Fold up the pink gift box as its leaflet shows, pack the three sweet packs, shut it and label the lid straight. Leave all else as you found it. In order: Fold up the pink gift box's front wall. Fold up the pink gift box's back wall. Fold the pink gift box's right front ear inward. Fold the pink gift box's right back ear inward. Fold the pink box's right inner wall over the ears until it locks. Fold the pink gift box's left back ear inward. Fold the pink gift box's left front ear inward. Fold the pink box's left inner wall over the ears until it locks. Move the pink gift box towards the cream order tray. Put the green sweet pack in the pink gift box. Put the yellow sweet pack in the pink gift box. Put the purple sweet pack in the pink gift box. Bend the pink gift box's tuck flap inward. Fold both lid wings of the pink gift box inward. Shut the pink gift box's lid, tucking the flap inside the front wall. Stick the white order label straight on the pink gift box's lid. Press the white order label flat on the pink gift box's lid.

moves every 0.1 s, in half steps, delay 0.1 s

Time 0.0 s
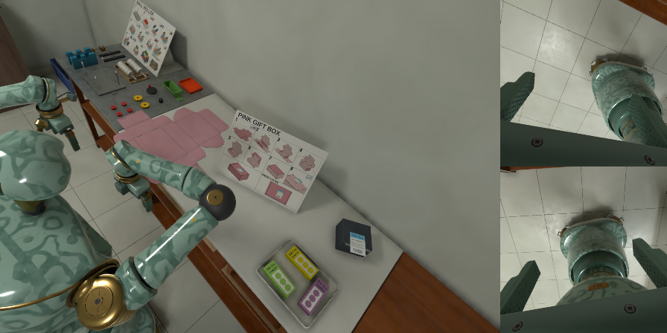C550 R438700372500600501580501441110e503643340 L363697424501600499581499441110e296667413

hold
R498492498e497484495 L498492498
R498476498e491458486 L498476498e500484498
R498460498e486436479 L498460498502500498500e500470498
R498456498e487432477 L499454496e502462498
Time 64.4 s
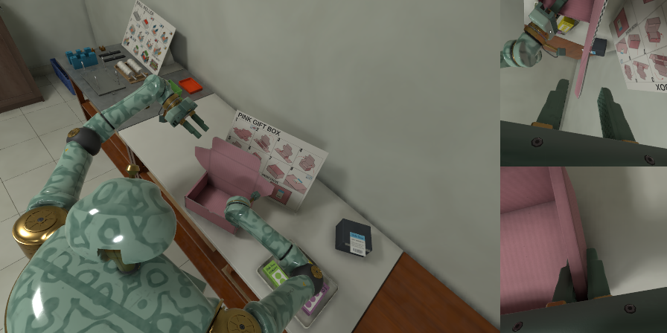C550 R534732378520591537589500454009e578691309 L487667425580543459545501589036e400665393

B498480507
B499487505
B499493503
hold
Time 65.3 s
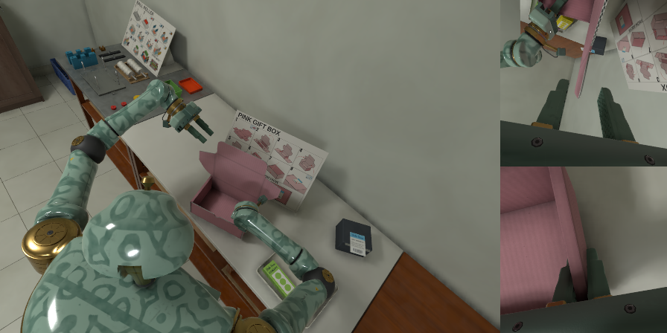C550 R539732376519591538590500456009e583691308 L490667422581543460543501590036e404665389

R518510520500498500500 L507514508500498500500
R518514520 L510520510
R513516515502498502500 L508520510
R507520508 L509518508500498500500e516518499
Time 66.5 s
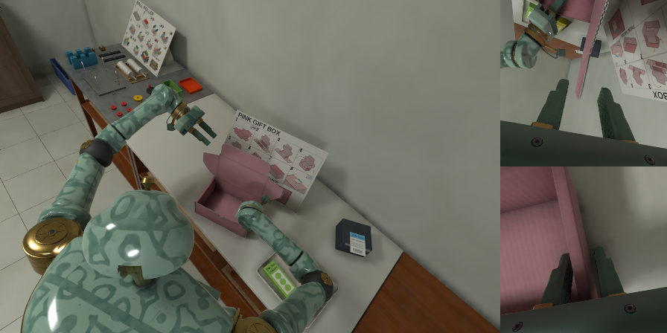C550 R542734379518591538591500458026e583691308 L493674425582543461542502591036e408669389

R519402471485496505511
R534434448483474504500
R546474422485450501510
R556498391487434501500
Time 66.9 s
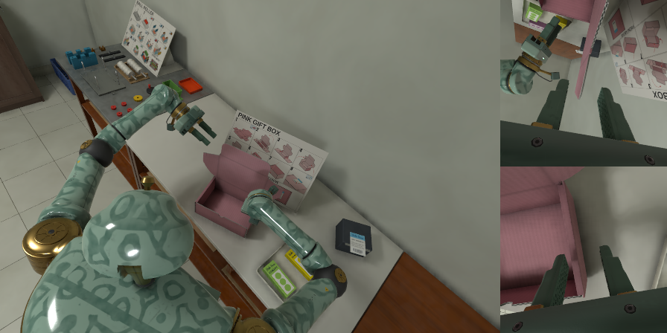C550 R546718371511594532595499470048e592681301 L493674425582542461542502591036e408669389

R561502370490428500506
R559506370490428500500
R553512378490432500505
R550522392490436500500
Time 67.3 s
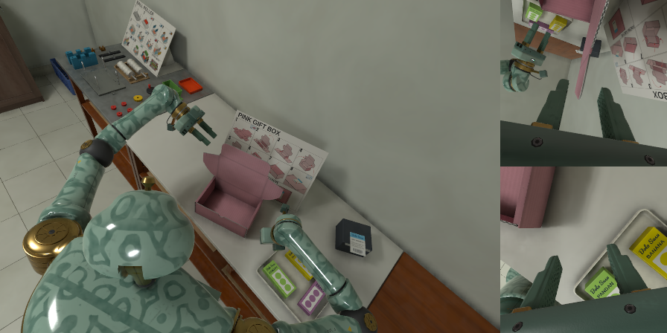C550 R559719346497596527598498519059e603678270 L493674425582543462542502591036e408669389

R546528401492442500504
R542532409492446500500
R535530422492452498500
R522518454496470499500
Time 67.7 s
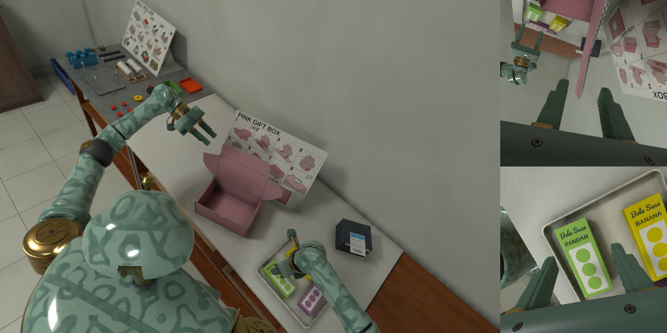C550 R568725326488598519582499557063e603669248 L493674425582543462542502591036e408669389

R508506481
hold
hold
R497516503498500500497
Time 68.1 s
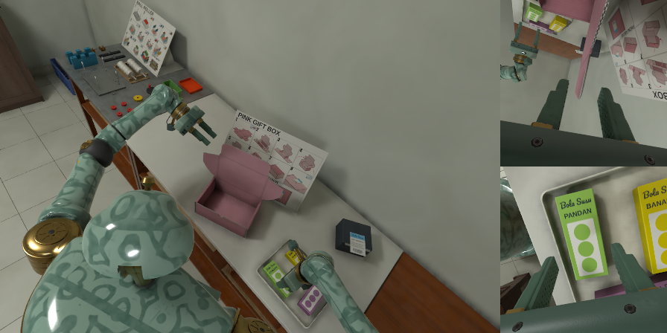C550 R570726322487598516577500564063e603668246 L493674425582543462542502591036e408669389

R494534507500500500496
R492542509500500500500
R492540509
R494538507
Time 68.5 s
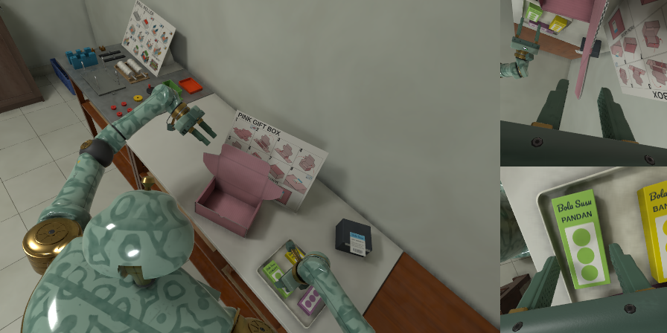C550 R569733324487598516577500564059e603672249 L493674425582543462542502591036e408669389

R495536505
R495524503
hold
hold
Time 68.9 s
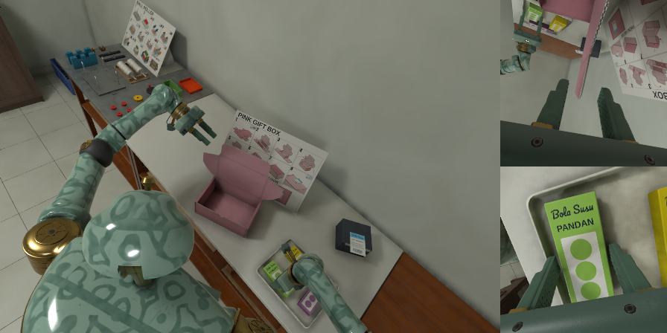C550 R568740325487598516577500564059e602676250 L493674425582543462542502591036e408669389

R500498498500500500497
hold
R500500500500500500497
hold
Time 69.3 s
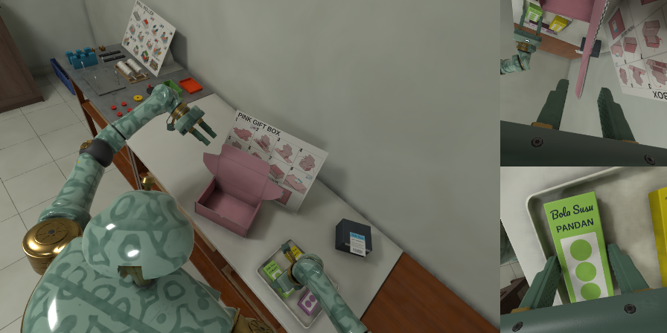C550 R568740325487598516577500564053e602675250 L493674425582543462542502591036e408669389

R498498498500500500497
hold
R500498500500500500497
hold
